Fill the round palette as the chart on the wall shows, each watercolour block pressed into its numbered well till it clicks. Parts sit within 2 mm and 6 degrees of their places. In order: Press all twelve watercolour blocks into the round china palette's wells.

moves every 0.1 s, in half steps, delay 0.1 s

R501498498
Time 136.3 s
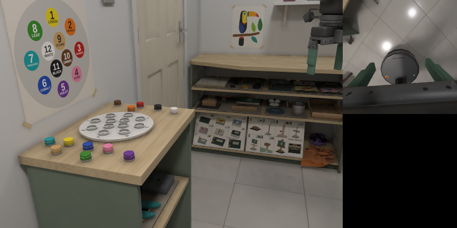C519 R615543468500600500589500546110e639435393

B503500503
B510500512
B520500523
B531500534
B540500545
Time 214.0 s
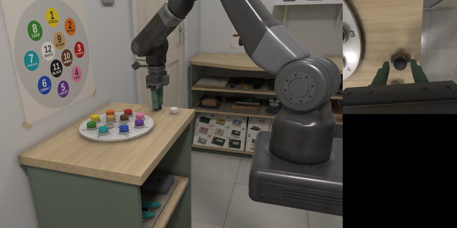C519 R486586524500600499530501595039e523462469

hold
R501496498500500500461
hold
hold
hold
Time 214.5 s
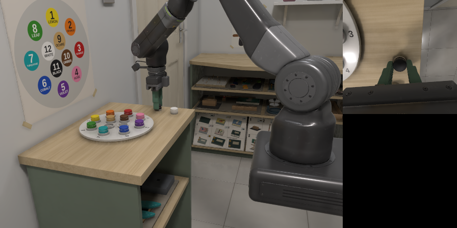C519 R486586524500600499530501595028e523462469

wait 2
R502478496
R500458496502502501500
R494446484502510501500
R482444466501518498500
R466460437499520497500
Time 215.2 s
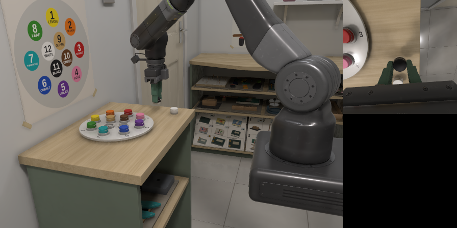C519 R485578521500600500535500594028e526458466

R453482414500522500500
R447494402499522502500
R447498401499522502500
R448500403500522500500
R448500405500522500500
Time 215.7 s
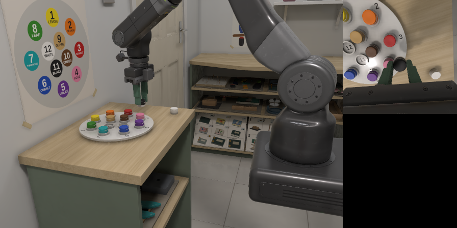C519 R470574495500600501556499583028e521453449

R453504414497520501500
R461510429497520501500
R471512446
R480510461500504500500
R492506479
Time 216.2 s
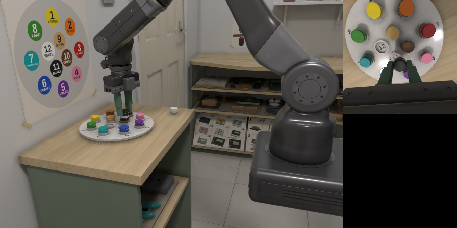C519 R460576477500600500566500575028e516454440

hold
hold
R502498501
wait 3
R502500501
hold
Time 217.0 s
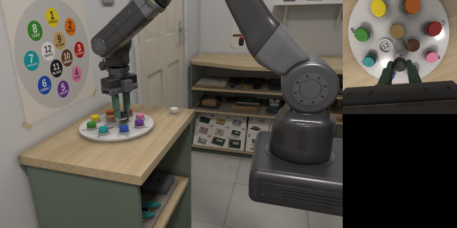C519 R460577476500600500566500575028e516454440

R502498501
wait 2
R501510498
R501520498
R500522500
R502516501
